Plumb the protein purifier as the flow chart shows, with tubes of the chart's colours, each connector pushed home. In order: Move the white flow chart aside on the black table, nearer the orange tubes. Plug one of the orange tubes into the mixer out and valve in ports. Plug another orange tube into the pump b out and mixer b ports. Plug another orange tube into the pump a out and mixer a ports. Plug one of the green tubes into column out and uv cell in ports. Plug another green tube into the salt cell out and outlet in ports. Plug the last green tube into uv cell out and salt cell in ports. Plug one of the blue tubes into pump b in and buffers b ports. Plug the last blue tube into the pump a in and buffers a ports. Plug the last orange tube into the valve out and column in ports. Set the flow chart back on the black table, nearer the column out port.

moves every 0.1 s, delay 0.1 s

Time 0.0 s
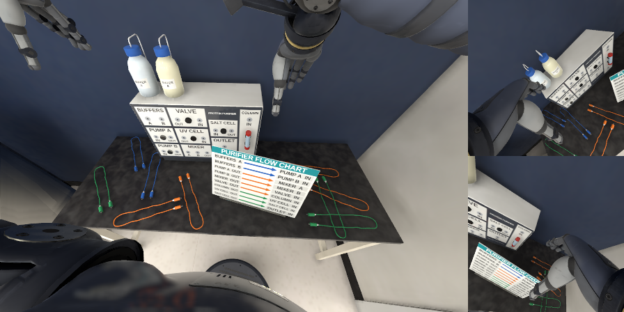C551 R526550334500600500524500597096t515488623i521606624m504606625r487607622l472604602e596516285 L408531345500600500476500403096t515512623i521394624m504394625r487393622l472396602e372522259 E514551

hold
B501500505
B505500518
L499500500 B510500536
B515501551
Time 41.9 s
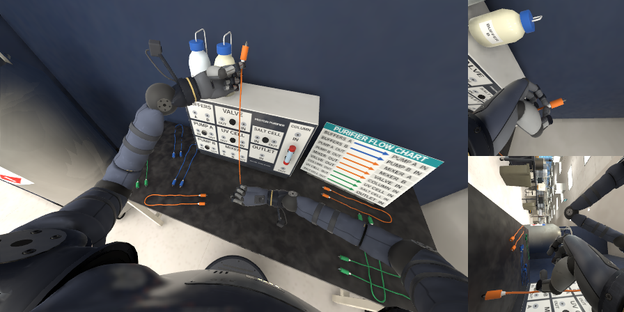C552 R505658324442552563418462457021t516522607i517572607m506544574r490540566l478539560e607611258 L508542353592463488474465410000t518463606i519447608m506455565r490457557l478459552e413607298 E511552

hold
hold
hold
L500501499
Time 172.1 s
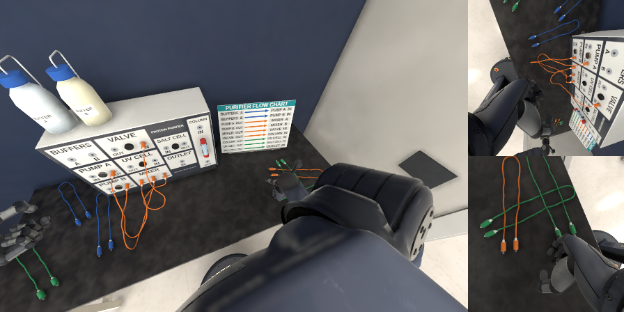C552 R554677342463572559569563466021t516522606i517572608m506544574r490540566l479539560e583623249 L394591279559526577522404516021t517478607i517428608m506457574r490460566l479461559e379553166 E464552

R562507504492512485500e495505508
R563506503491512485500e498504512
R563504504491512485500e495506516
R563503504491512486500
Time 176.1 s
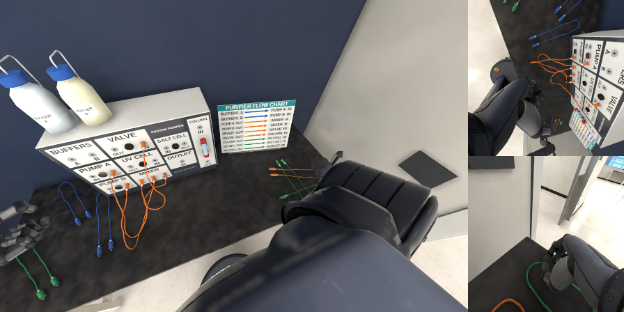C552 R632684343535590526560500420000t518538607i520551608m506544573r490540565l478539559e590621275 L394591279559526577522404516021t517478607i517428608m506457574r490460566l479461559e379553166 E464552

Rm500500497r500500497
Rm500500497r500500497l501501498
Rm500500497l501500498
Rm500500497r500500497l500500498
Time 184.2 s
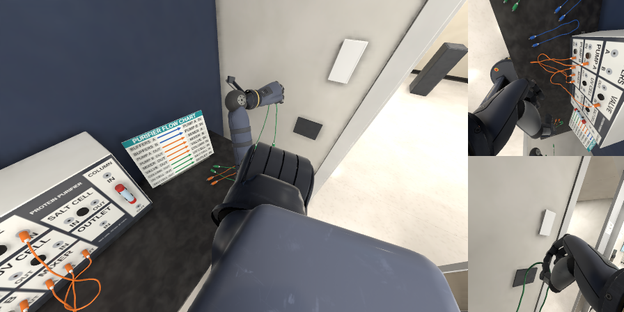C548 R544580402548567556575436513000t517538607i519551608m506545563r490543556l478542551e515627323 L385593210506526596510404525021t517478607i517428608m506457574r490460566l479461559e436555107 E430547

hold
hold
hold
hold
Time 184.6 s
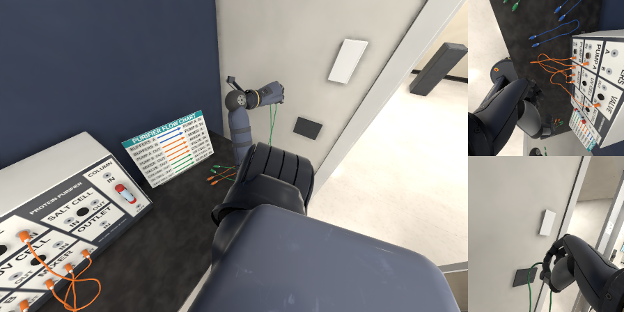C548 R544580402548567556575436513000t517538607i519551608m506545563r490543556l478542551e515627323 L385593210506526596510404525021t517478607i517428608m506457574r490460566l479461559e436555107 E430547

hold
hold
hold
hold
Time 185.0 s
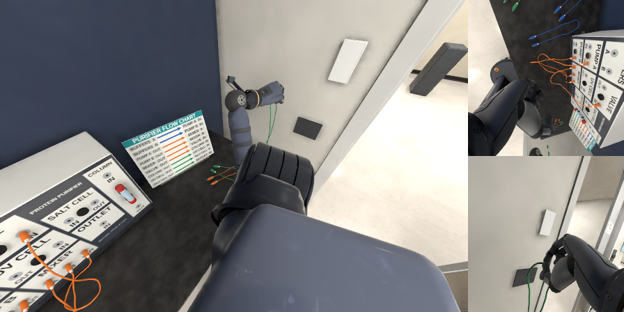C548 R544580402548567556575436513000t517538607i519551608m506545563r490543556l478542551e515627323 L385593210506526596510404525021t517478607i517428608m506457574r490460566l479461559e436555107 E430547

hold
hold
hold
hold
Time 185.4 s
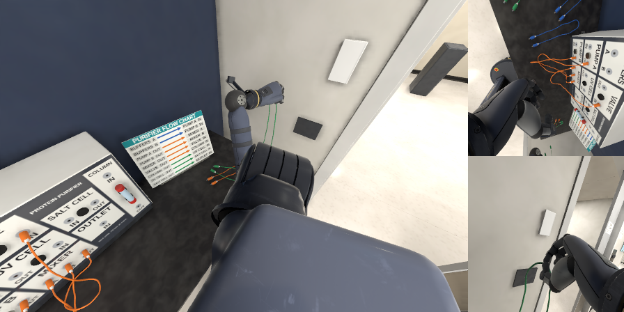C548 R544580402548567556575436513000t517538607i519551608m506545563r490543556l478542551e515627323 L385593210506526596510404525021t517478607i517428608m506457574r490460566l479461559e436555107 E430547

hold
hold
hold
hold
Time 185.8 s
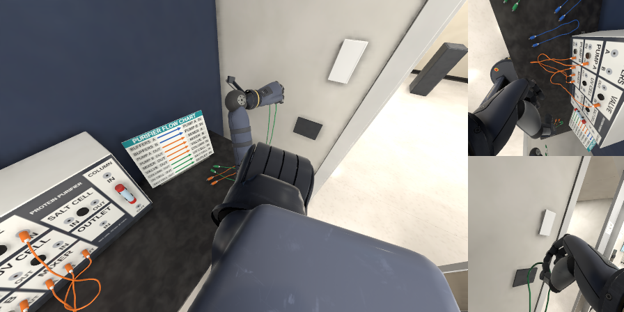C548 R544580402548567556575436513000t517538607i519551608m506545563r490543556l478542551e515627323 L385593210506526596510404525021t517478607i517428608m506457574r490460566l479461559e436555107 E430547

hold
hold
hold
hold
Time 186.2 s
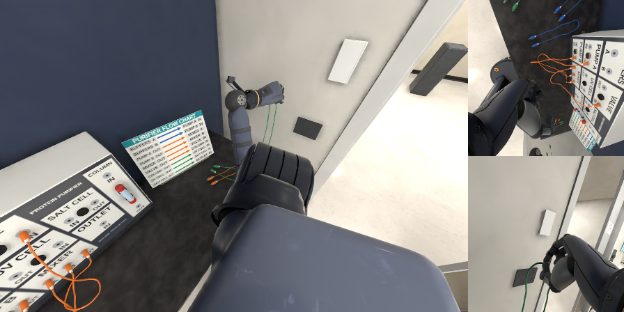C548 R544580402548567556575436513000t517538607i519551608m506545563r490543556l478542551e515627323 L385593210506526596510404525021t517478607i517428608m506457574r490460566l479461559e436555107 E430547

hold
hold
hold
hold
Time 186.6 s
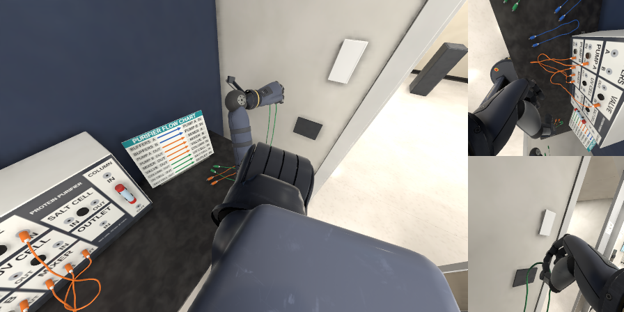C548 R544580402548567556575436513000t517538607i519551608m506545563r490543556l478542551e515627323 L385593210506526596510404525021t517478607i517428608m506457574r490460566l479461559e436555107 E430547

hold
hold
hold
hold
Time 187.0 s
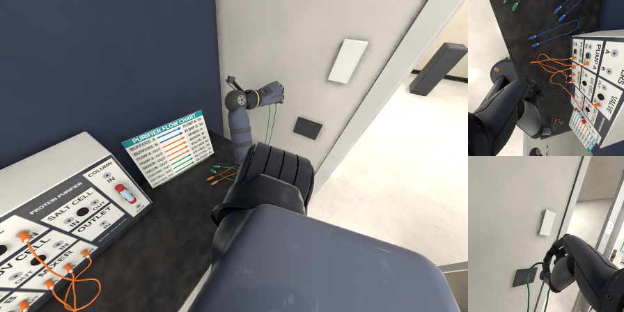C548 R544580402548567556575436513000t517538607i519551608m506545563r490543556l478542551e515627323 L385593210506526596510404525021t517478607i517428608m506457574r490460566l479461559e436555107 E430547

hold
hold
hold
hold
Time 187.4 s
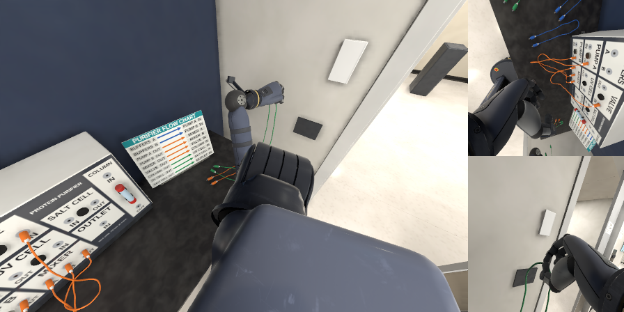C548 R544580402548567556575436513000t517538607i519551608m506545563r490543556l478542551e515627323 L385593210506526596510404525021t517478607i517428608m506457574r490460566l479461559e436555107 E430547

hold
hold
hold
hold
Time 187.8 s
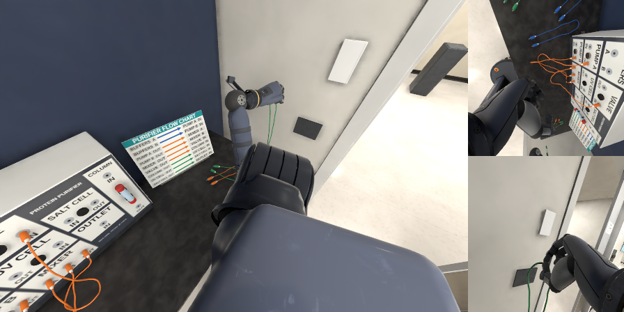C548 R544580402548567556575436513000t517538607i519551608m506545563r490543556l478542551e515627323 L385593210506526596510404525021t517478607i517428608m506457574r490460566l479461559e436555107 E430547

hold
hold
hold
hold
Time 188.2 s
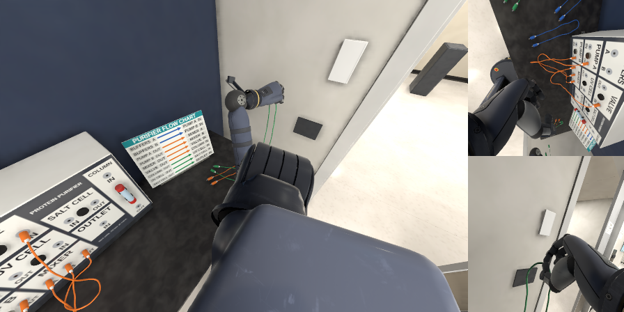C548 R544580402548567556575436513000t517538607i519551608m506545563r490543556l478542551e515627323 L385593210506526596510404525021t517478607i517428608m506457574r490460566l479461559e436555107 E430547

hold
hold
hold
hold
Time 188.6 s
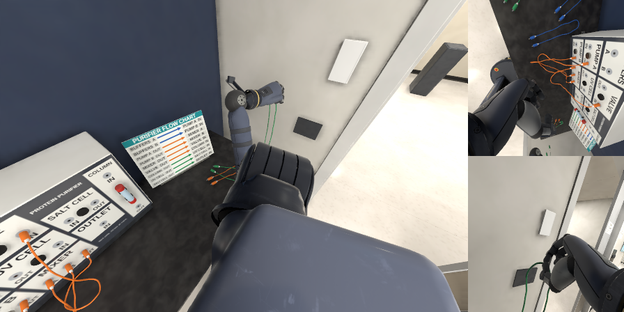C548 R544580402548567556575436513000t517538607i519551608m506545563r490543556l478542551e515627323 L385593210506526596510404525021t517478607i517428608m506457574r490460566l479461559e436555107 E430547

hold
hold
hold
hold
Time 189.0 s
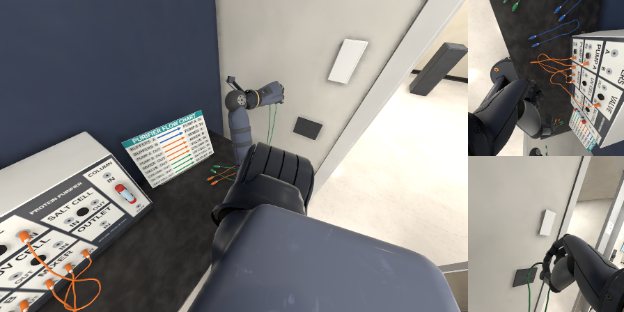C548 R544580402548567556575436513000t517538607i519551608m506545563r490543556l478542551e515627323 L385593210506526596510404525021t517478607i517428608m506457574r490460566l479461559e436555107 E430547

hold
hold
hold
hold
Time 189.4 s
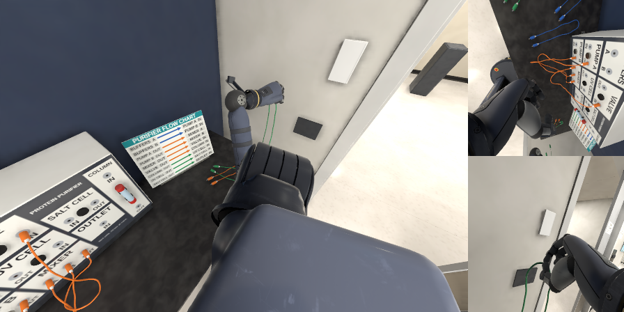C548 R544580402548567556575436513000t517538607i519551608m506545563r490543556l478542551e515627323 L385593210506526596510404525021t517478607i517428608m506457574r490460566l479461559e436555107 E430547

hold
hold
hold
hold
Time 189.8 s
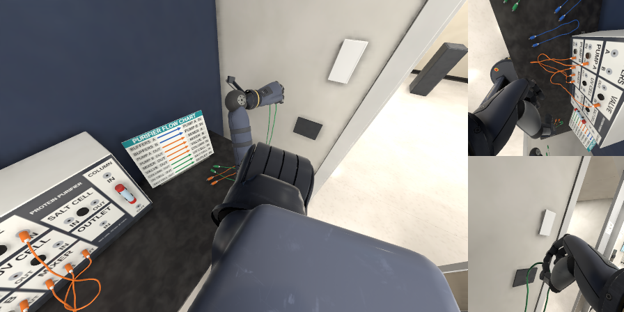C548 R544580402548567556575436513000t517538607i519551608m506545563r490543556l478542551e515627323 L385593210506526596510404525021t517478607i517428608m506457574r490460566l479461559e436555107 E430547

hold
hold
hold
hold
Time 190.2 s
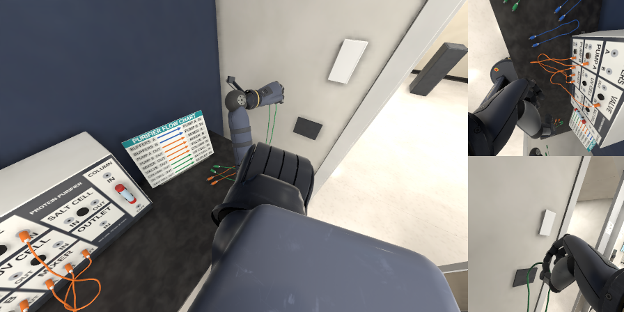C548 R544580402548567556575436513000t517538607i519551608m506545563r490543556l478542551e515627323 L385593210506526596510404525021t517478607i517428608m506457574r490460566l479461559e436555107 E430547

hold
hold
hold
hold
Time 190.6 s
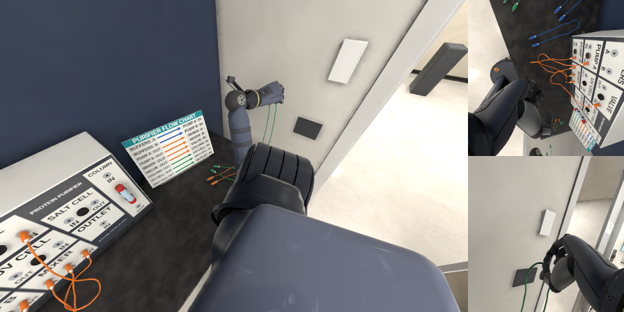C548 R544580402548567556575436513000t517538607i519551608m506545563r490543556l478542551e515627323 L385593210506526596510404525021t517478607i517428608m506457574r490460566l479461559e436555107 E430547

hold
hold
hold
hold
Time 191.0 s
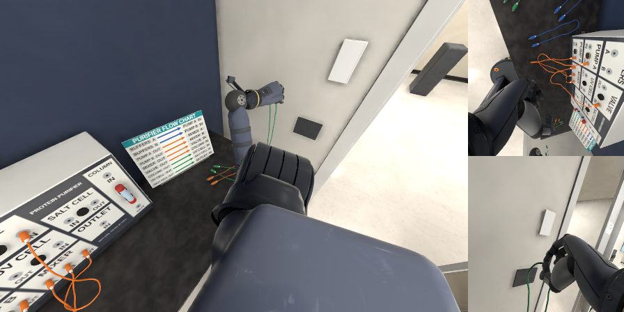C548 R544580402548567556575436513000t517538607i519551608m506545563r490543556l478542551e515627323 L385593210506526596510404525021t517478607i517428608m506457574r490460566l479461559e436555107 E430547

hold
hold
hold
hold
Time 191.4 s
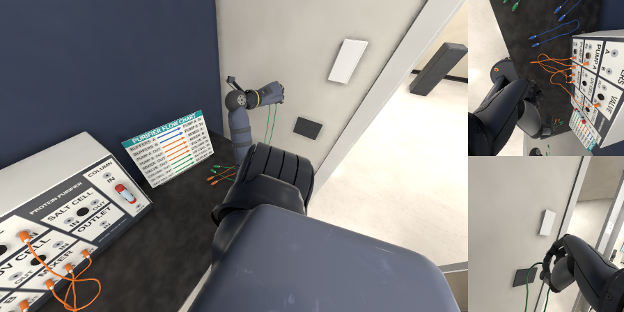C548 R544580402548567556575436513000t517538607i519551608m506545563r490543556l478542551e515627323 L385593210506526596510404525021t517478607i517428608m506457574r490460566l479461559e436555107 E430547

hold
hold
hold
hold
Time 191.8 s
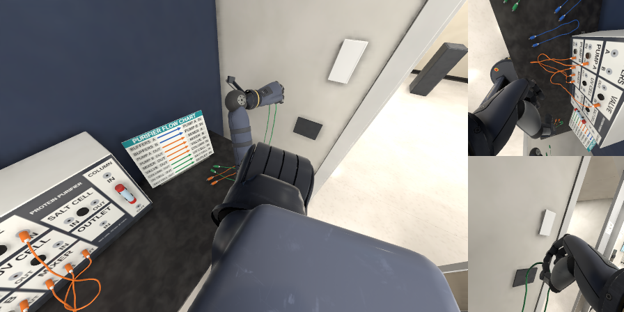C548 R544580402548567556575436513000t517538607i519551608m506545563r490543556l478542551e515627323 L385593210506526596510404525021t517478607i517428608m506457574r490460566l479461559e436555107 E430547

hold
hold
hold
hold
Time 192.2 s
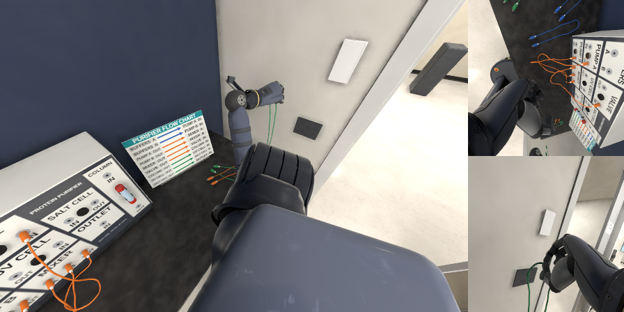C548 R544580402548567556575436513000t517538607i519551608m506545563r490543556l478542551e515627323 L385593210506526596510404525021t517478607i517428608m506457574r490460566l479461559e436555107 E430547

hold
hold
hold
hold
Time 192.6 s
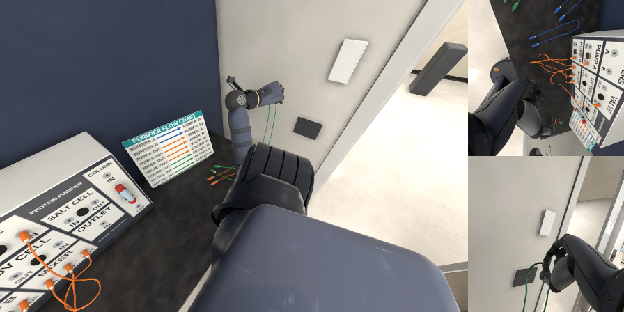C548 R544580402548567556575436513000t517538607i519551608m506545563r490543556l478542551e515627323 L385593210506526596510404525021t517478607i517428608m506457574r490460566l479461559e436555107 E430547

hold
hold
hold
hold
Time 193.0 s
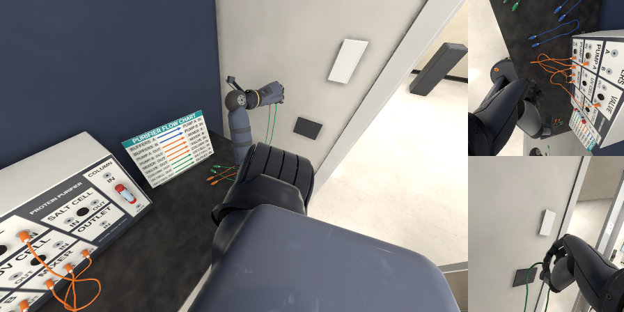C548 R544580402548567556575436513000t517538607i519551608m506545563r490543556l478542551e515627323 L385593210506526596510404525021t517478607i517428608m506457574r490460566l479461559e436555107 E430547

hold
hold
hold
hold
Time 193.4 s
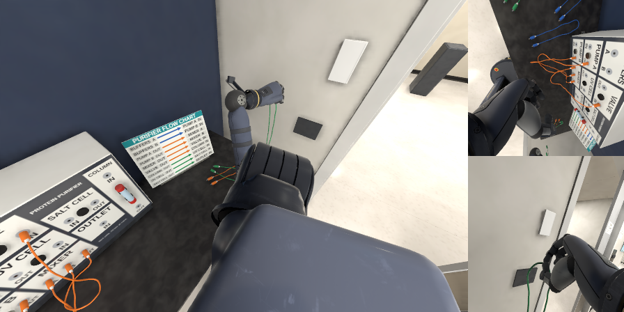C548 R544580402548567556575436513000t517538607i519551608m506545563r490543556l478542551e515627323 L385593210506526596510404525021t517478607i517428608m506457574r490460566l479461559e436555107 E430547

hold
hold
hold
hold
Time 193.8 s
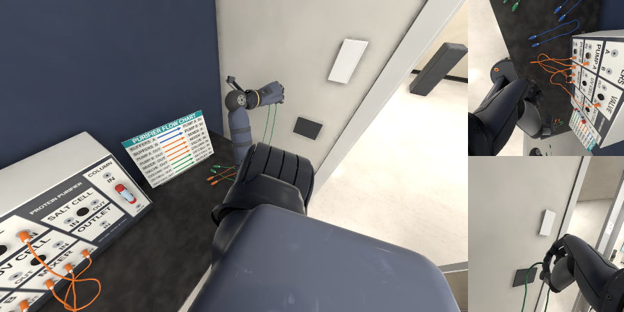C548 R544580402548567556575436513000t517538607i519551608m506545563r490543556l478542551e515627323 L385593210506526596510404525021t517478607i517428608m506457574r490460566l479461559e436555107 E430547

hold
hold
hold
hold
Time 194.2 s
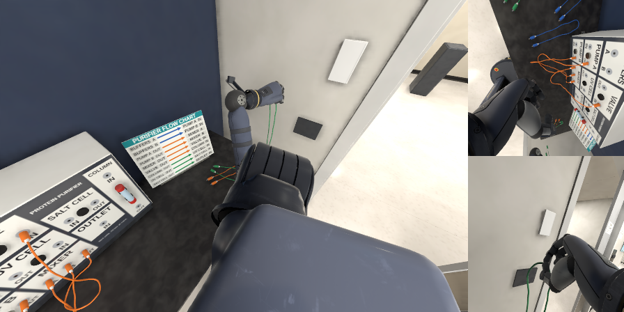C548 R544580402548567556575436513000t517538607i519551608m506545563r490543556l478542551e515627323 L385593210506526596510404525021t517478607i517428608m506457574r490460566l479461559e436555107 E430547

hold
hold
hold
hold
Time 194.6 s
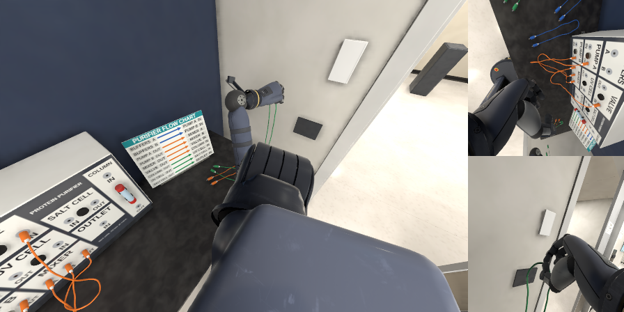C548 R544580402548567556575436513000t517538607i519551608m506545563r490543556l478542551e515627323 L385593210506526596510404525021t517478607i517428608m506457574r490460566l479461559e436555107 E430547

hold
hold
hold
hold
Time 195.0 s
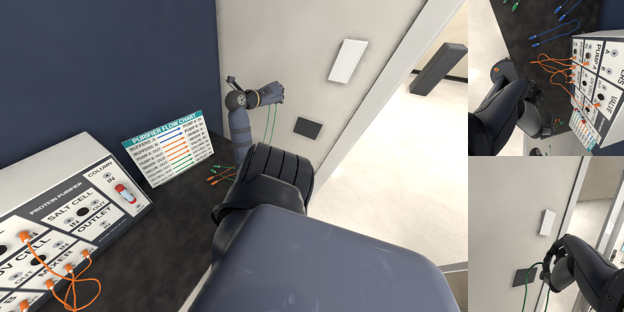C548 R544580402548567556575436513000t517538607i519551608m506545563r490543556l478542551e515627323 L385593210506526596510404525021t517478607i517428608m506457574r490460566l479461559e436555107 E430547

hold
R499500501500499500500
R495499503500494501500e504500500
R489498506499488501500e504500499
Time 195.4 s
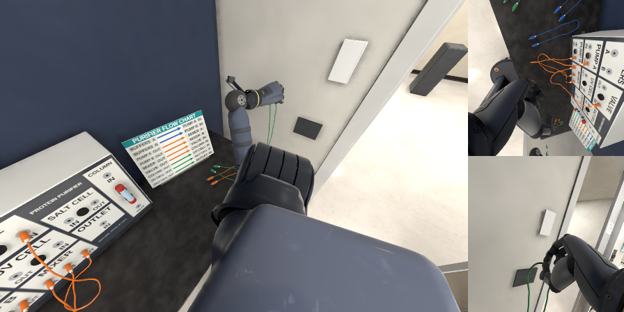C548 R543580403547567557575436514000t517538607i519551608m506545563r490543556l478542551e516627323 L385593210506526596510404525021t517478607i517428608m506457574r490460566l479461559e436555107 E430547

R479497509497479502500e504500499
R470497511495470503500e505500498
R462496509495463503500e508501498
R457497507496460502500e511501499
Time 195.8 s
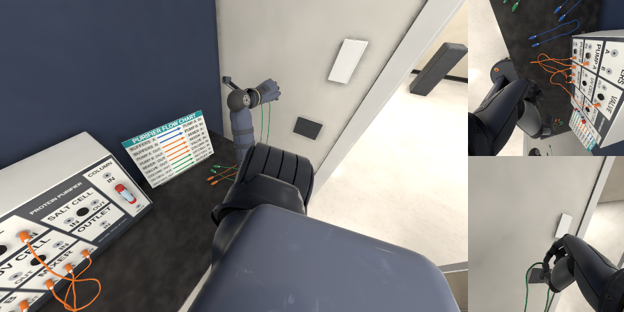C548 R532579407523572566567440543000t517538607i519551608m506545563r490543556l478542551e518627323 L385593210506526596510404525021t517478607i517428608m506457574r490460566l479461559e436555107 E430547

R455498503497460501500e513500498
R454499500497460500500e515499498 L500499500
R454501495498461500500e517499498
R454502490500461499500
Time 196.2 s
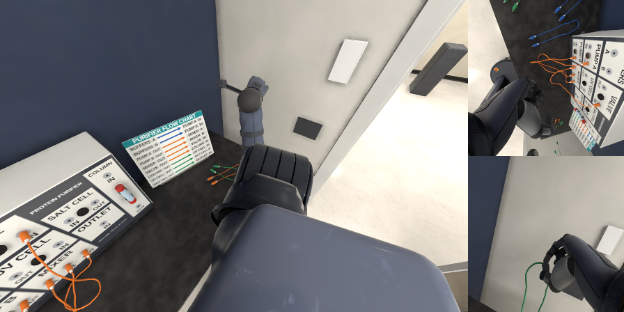C548 R511579408483576563532443576000t518538607i519551608m506545563r490543556l478542551e524627322 L385593210506526596510404525021t517478607i517428608m506457574r490460566l479461559e436555107 E430547

R455502485501462499500
R457503482501464499500
R458505479501465498500
R459506476502466497500
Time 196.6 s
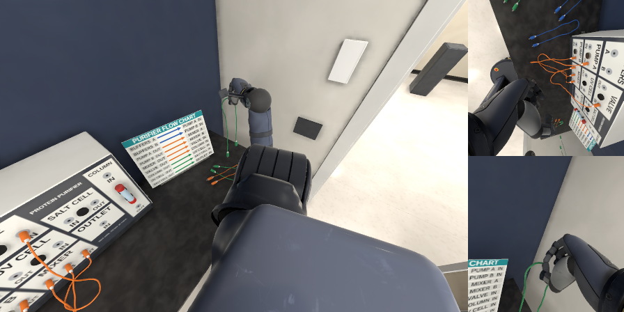C548 R491580400455576547487442581000t518538607i519551608m506545563r490543556l478542551e531627321 L385592210506526596510404525021t517478607i517428608m506457574r490460566l479461559e436555107 E430547

R461506473503468497500
R462506471503469497500
R464506469503470497500
R465506467504472497500
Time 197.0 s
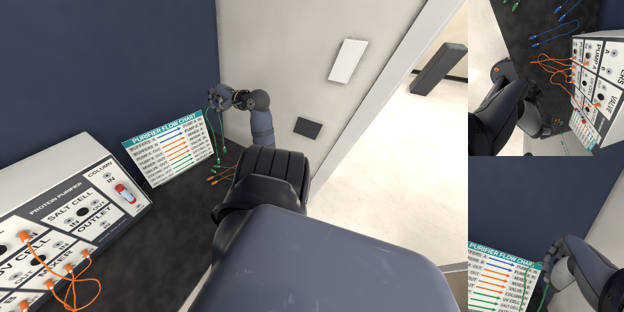C548 R474583388441577526450441563000t518538607i519551608m506545563r490543556l478542551e536625321 L385592210506526596510404525021t517478607i517428608m506457574r490460566l479461559e436555107 E430547

R466507465504473496500e499498504
R468508464504474496500
R469507463504476496500
R470507462505477496500
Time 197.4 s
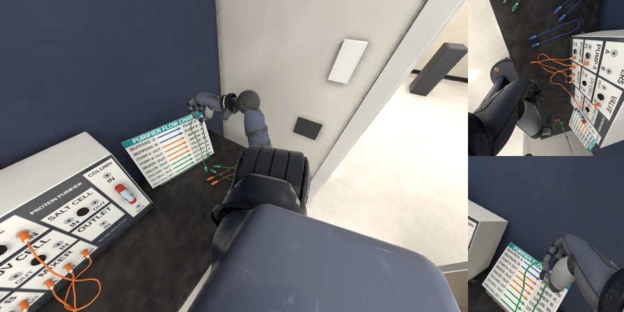C548 R460586372439579507427441535000t518538607i519551608m506545563r490543556l478542551e535624323 L385593210506526596510404525021t517478607i517428608m506457574r490460566l479461559e436555107 E430547

R471506460505477496500
R472506459505478496500
R473506459505480495500
R473506459504481495500e489495513
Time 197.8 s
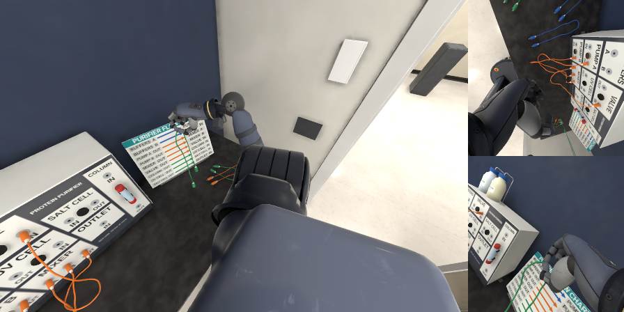C548 R447589354444583494417444504000t518538607i519551608m506545563r490543556l478542551e534622328 L385593210506526596510404525021t517478607i517428608m506457574r490460566l479461559e436555107 E430547

R474506458504481495500e486495514
R475506457505482495500e485493515
R476505456505483495500e483491516
R476505456505484494500e479490517
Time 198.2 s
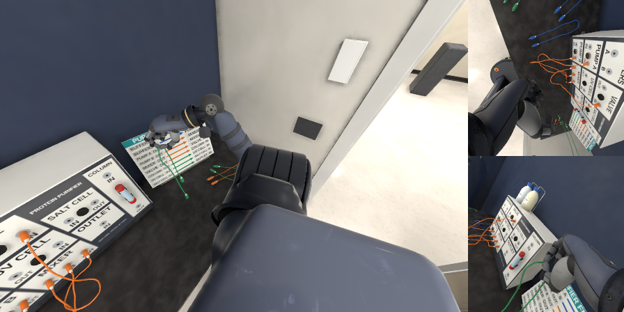C548 R437591335454588487415452477000t518538607i519551608m506545563r490543556l478542551e527619334 L385593210506526596510404526021t517478607i517428608m506457574r490460566l479461559e436555107 E430547

R477505456505484494500e474490517
R477505456505485494500e470490515
R477504455504486494500e465490512
R478504454504486494500e459491508
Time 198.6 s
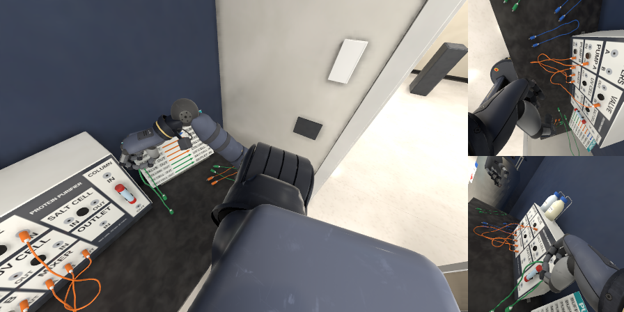C548 R427594316466593484419462455000t518538607i519551608m506545563r490543556l478542551e515615341 L385593210506526596510404526021t517478607i517428608m506457574r490460566l479461559e436555107 E430547

R479504454504487493500e454493503
R478503454504488493500e450493497
R479503453504488493500e449493492
R481503456504490493500e452494488
